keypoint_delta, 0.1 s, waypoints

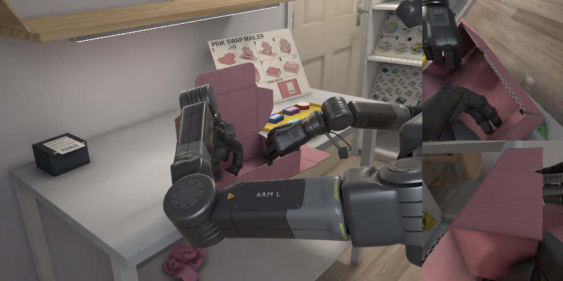R 148 525 1098, -44 65 61, -82 -1 -58, 0, tips 16 40 123, 25 52 126, 6 52 125, -10 43 56, -22 42 51. L 3 498 934, -24 97 0, -79 -20 -58, 22, tips 16 -30 124, 24 -68 125, 6 -66 124, -10 -41 61, -21 -40 55. Base. Camera 549, -2 39 92, 100 5 0

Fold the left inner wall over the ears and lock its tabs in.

R499503501504500501504501502t505534480i493477488m499490495r500500500l500500500 L502502501509501507483496488t500492498i500505499m500503499r500500498l500500500 B500500500
